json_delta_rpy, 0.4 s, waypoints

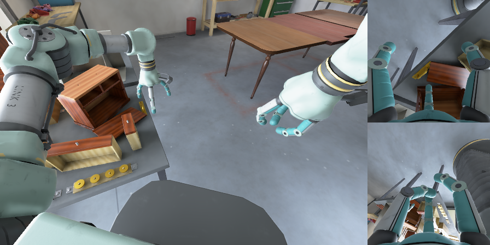R 404 -140 1049, 28 14 -95, -91 35 -22, 22, tips 0 8 131, 27 5 150, -18 10 146. L 596 275 895, -4 -2 -100, -94 -35 5, 142, tips 0 79 147, 69 -40 147, -69 -40 147. Base. Head 13 47. Camera 104 18 1322, 66 16 -73, 23 -97 0

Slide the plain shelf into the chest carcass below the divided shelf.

{"right": {"position": {"x": 0.1, "y": 0.5, "z": 0.2}, "thumb": {"thumb_x": 0.0, "thumb_y": -0.1, "thumb_z": 1.8}, "index": {"index_x": 0.0, "index_y": -0.1, "index_z": 0.0}, "middle": {"middle_x": -0.2, "middle_y": 0.3, "middle_z": -0.2}}, "left": {"position": {"x": -30.9, "y": 130.2, "z": -55.5}, "rotation": {"roll": 1.2, "pitch": 1.7, "yaw": 24.1}, "thumb": {"thumb_x": 0.0, "thumb_y": 0.2, "thumb_z": -0.1}, "index": {"index_x": -0.1, "index_y": 0.2, "index_z": 0.3}, "middle": {"middle_x": 0.1, "middle_y": 0.1, "middle_z": 0.3}}, "base": {"forward": 0.0, "left": -0.1, "turn_left": 0.0}}
